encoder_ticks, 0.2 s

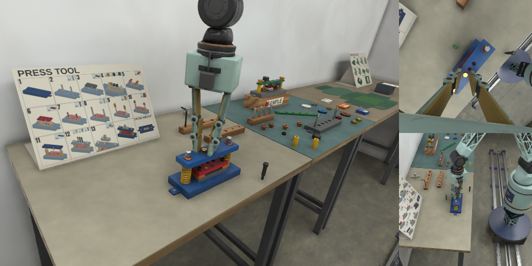R joints -2 27 116 0 37 89, 685 27 970, -1 0 -100, -100 -7 1, 28. Torso joints 73. Base. Camera 491 623 1292, 31 -85 -42, -92 -38 10
2020,2359,3363,2045,2473,3057,28,73,0,0,2048

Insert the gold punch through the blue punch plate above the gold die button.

2024,2339,3363,2044,2494,3064,28,73,0,0,2048
